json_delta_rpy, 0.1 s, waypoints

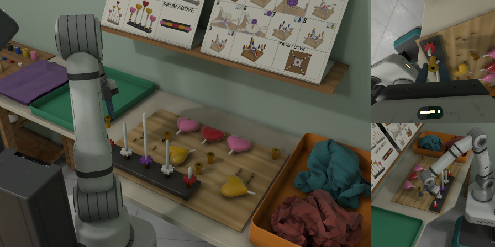R 391 198 947, -10 -25 -96, 93 -37 0, 26. Base. Camera -498 -480 1685, 75 33 -57, 41 -91 2

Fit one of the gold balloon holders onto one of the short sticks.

{"arm": {"position": {"x": -7.8, "y": 3.8, "z": -1.5}, "rotation": {"roll": 0.1, "pitch": 0.3, "yaw": -0.3}, "grip": 0.01}}
